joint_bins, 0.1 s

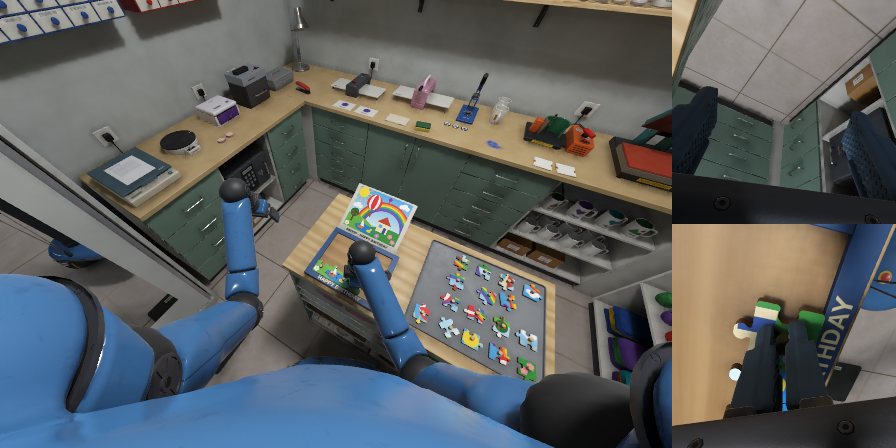R joints -28 4 103 0 -107 -60, 413 -35 47, 0 0 -100, -100 2 0, 10. L joints 14 20 102 5 -102 -14, 590 324 168, 35 -1 -94, 3 100 0, 94. Torso joints 765. Base. Camera 104 7 822, 59 6 -81, 9 -100 0

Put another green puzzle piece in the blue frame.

128 128 127 128 130 128 1 128 128 128 128 128 128 255 128 128 128 128
